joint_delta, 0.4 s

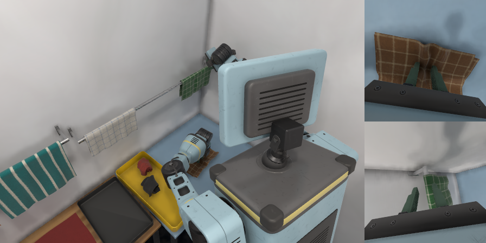R joints 105 14 -39 62 19 -96 -79, 734 -259 465, 69 -28 -67, -72 -22 -66, 34. L joints 82 -5 -85 60 59 -82 84, 498 -69 14, 5 1 -100, 31 -95 0, 29. Torso joints 464. Base. Camera -122 456 1099, 60 -39 -70, -52 -85 2

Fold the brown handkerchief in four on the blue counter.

R501499500499500500500500 L496512499514498500502492 B500500500
